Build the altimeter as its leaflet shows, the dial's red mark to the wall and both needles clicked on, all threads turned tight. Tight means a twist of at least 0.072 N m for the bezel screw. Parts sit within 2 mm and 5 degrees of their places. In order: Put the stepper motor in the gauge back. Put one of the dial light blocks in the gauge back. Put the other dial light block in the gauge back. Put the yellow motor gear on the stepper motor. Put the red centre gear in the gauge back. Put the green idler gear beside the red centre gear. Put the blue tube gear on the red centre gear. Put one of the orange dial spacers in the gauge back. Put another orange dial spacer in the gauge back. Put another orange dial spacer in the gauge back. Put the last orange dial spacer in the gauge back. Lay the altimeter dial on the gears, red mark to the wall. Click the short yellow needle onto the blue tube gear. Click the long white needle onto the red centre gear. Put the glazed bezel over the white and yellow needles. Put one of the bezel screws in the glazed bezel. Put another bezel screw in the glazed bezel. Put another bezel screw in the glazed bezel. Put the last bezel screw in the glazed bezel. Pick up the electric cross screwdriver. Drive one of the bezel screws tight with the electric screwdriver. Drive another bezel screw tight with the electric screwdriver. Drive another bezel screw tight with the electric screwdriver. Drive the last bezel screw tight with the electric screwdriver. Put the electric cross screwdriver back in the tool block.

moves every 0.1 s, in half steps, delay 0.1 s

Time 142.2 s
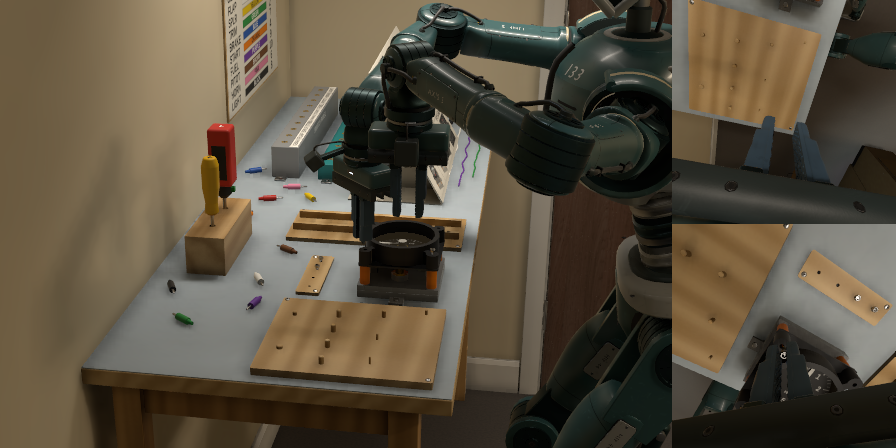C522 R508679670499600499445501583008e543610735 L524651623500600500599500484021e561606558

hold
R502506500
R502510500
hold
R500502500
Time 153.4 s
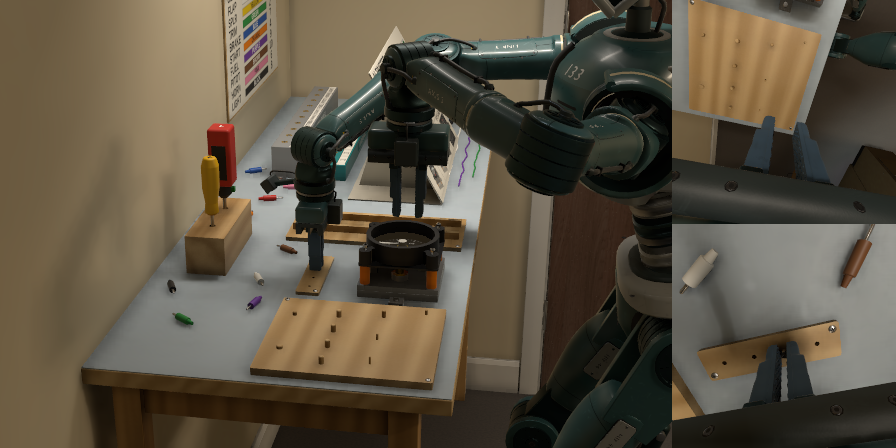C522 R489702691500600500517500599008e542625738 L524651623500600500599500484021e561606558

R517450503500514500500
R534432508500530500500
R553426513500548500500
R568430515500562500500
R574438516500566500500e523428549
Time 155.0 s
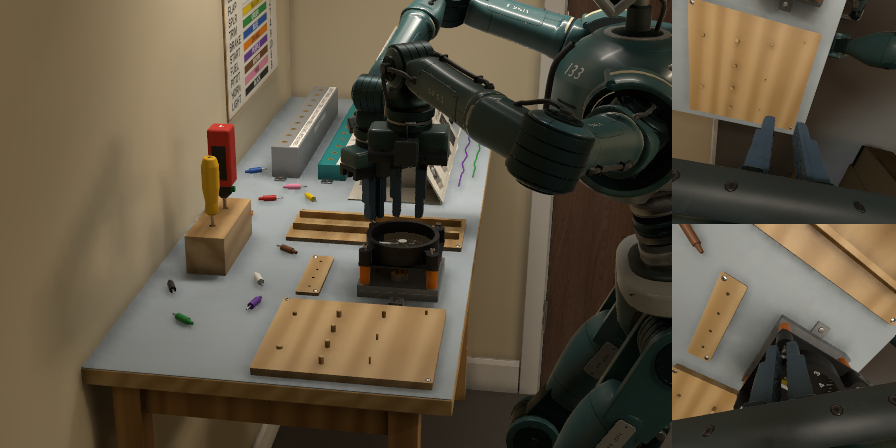C522 R514681697500600500581500558008e549600757 L524651623500600500599500484021e561605557

hold
R502508500
R502514500
R502510500
hold
hold
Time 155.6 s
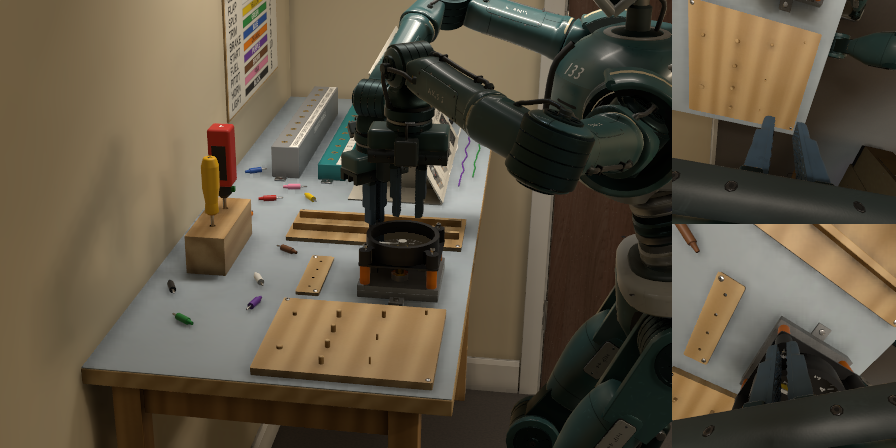C522 R514683697500600500581500558008e549601757 L524651623500600500599500484021e561605557

R500500500500500500510
R500500500500500500508
hold
hold
R500494500 L490500522506490501540
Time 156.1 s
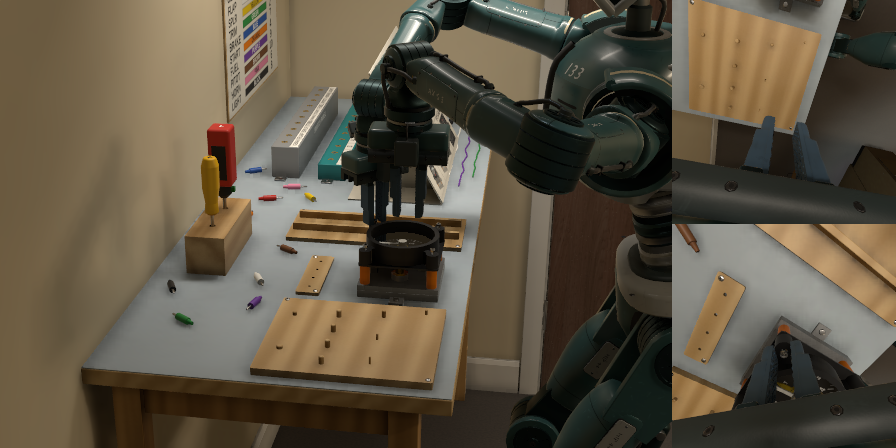C522 R514683697500600500581500558016e549601757 L524651623500600500599500484021e561605557

R500484500 L472500560518474499540
R503470508500492500500 L458500584524464498540e461478533
R512460522500476500500 L453498591526462499539e461478535
R523456537500458500500 L453496591527460503500e463486535
R529462550500438500500 L453498591527458505500e465488534
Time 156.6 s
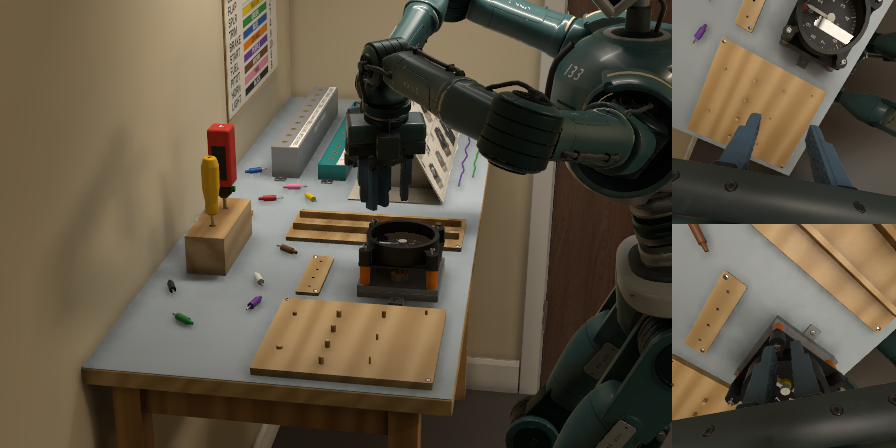C522 R516676700499600500573501568016e551598760 L515651641498598518599500511053e554601564

R532468557500426498500 L451498592528458507500
R535468561500424498500 L449496590528460507500
R537468561500424500500 L448496588526460510500
R537468561502422500500 L448496588525460514500
R535468561502422498500 L446494589525460516500e468482552
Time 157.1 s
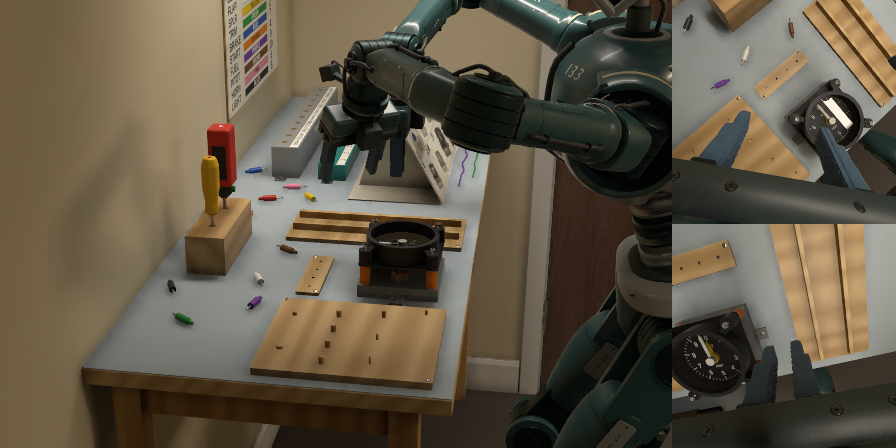C522 R525667716499600500512501599016e561596778 L502651666480591537588500548070e544599575

R535468561500424498500 L446496587523458516500
R535466561500424498500 L446496585522458519500
R535468561500424500500e555504547 L448494584520460521500
R535468559500424500500e559504547 L447494582518460521500
R537468561502422498500e561510546 L447494582518460523500
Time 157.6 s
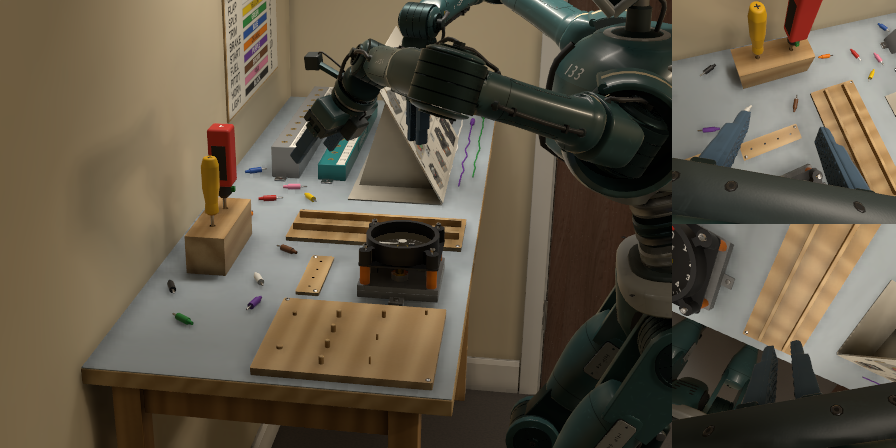C522 R535657733499600500443500582016e575597794 L487649689451577541564500577070e534594593

R537468561502422498500e560514540 L447494580516460524500
R535468561500422498500e563514538 L445494581512458524500
R530478554500432498500e554518531 L450492572511458527500
R524494543500446500500 L457494556509460527500
R515504526502466500500 L459500544506466523500
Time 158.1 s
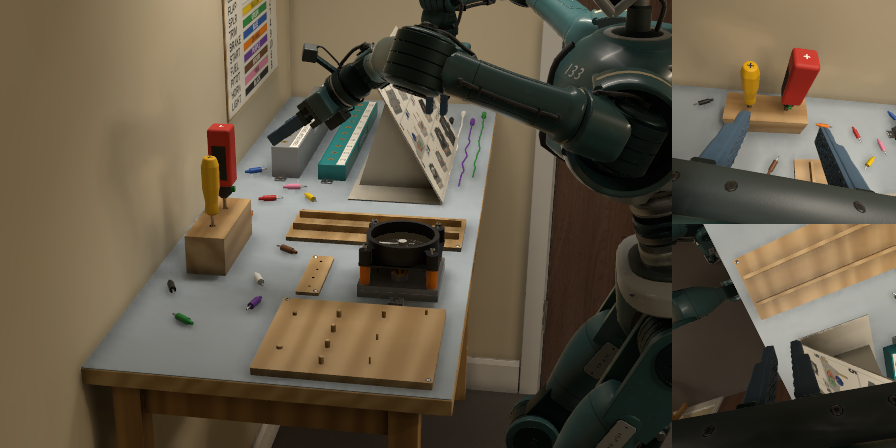C522 R545650749500600500404500527016e592601805 L473648710423558525530499595070e528595622

R508504509 L450510541505478515500
L440520539501490508500
L430532530
R498500500 L442530518
L472514505
